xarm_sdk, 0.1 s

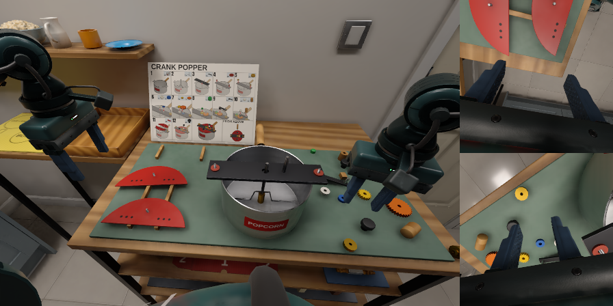R 379 -212 994, 0 1 -100, 23 97 1, 39. L 364 360 1032, 0 -1 -100, -100 -8 0, 78. Base. Head 9 41. Camera 113 13 1312, 75 12 -65, 16 -99 0
right.set_servo_cartesian([378.7, -211.5, 994.1, 179.7, -0.2, 166.4])
right.set_gripper_position(303)
left.set_servo_cartesian([364.1, 360.1, 1032.2, -179.9, -0.5, -85.3])
left.set_gripper_position(601)
base.move(0.0, 0.0, 0.0)
head.move(9.1, 40.6)

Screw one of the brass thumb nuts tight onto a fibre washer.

right.set_servo_cartesian([359.9, -226.7, 948.1, 179.7, -0.2, 168.9])
left.set_servo_cartesian([364.3, 360.1, 1031.8, -179.9, -0.4, -85.3])
base.move(0.0, 0.1, 0.0)
